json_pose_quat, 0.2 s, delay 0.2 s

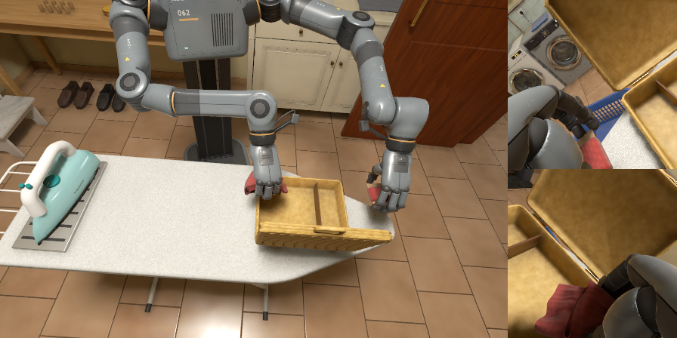R 652 80 1001, -1 -1 -100, 100 -7 -1, 15, tips 17 27 123, 25 58 124, 6 60 125, -13 54 122. L 735 355 1012, 0 0 -100, -97 26 0, 66, tips 17 -3 124, 27 -85 125, 6 -86 124, -16 -85 121. Base. Camera 997 -74 1607, -55 18 -81, 23 97 5
{"right": {"position": [0.652, 0.080, 1.001], "rotation": [0.000, -0.732, -0.681, 0.004], "gripper": 0.015, "thumb": [0.017, 0.027, 0.123], "index": [0.025, 0.058, 0.124], "middle": [0.006, 0.060, 0.125], "ring": [-0.013, 0.054, 0.122]}, "left": {"position": [0.735, 0.355, 1.012], "rotation": [0.002, 0.610, -0.792, 0.001], "gripper": 0.066, "thumb": [0.017, -0.003, 0.124], "index": [0.027, -0.085, 0.125], "middle": [0.006, -0.086, 0.124], "ring": [-0.016, -0.085, 0.121]}, "base": [0.000, 0.000, 0.000]}

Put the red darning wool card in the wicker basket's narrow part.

{"right": {"position": [0.677, 0.137, 1.004], "rotation": [0.000, -0.732, -0.682, -0.001], "gripper": 0.014, "thumb": [0.017, 0.028, 0.123], "middle": [0.006, 0.060, 0.124], "ring": [-0.013, 0.054, 0.121]}, "left": {"position": [0.723, 0.350, 1.033], "rotation": [0.004, 0.610, -0.793, 0.001], "gripper": 0.052, "thumb": [0.017, -0.017, 0.125], "index": [0.027, -0.079, 0.125], "middle": [0.006, -0.080, 0.124], "ring": [-0.016, -0.084, 0.121]}}
